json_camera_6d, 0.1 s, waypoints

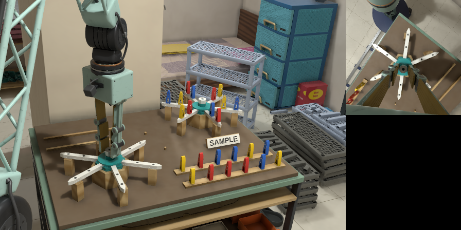R -184 91 1219, -4 89 45, -78 -31 55, 36. Base. Camera 1538, 5 -89 -45
{"arm": {"position": [-0.184, 0.091, 1.219], "rotation": [-0.629, 0.325, -0.706, -0.776, -0.314, 0.547], "gripper": 0.036}, "base": [0.000, 0.000, 0.000]}

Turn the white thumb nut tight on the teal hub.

{"arm": {"position": [-0.184, 0.091, 1.220], "rotation": [-0.599, 0.336, -0.727, -0.800, -0.302, 0.519], "gripper": 0.000}, "base": [0.000, 0.000, 0.000]}
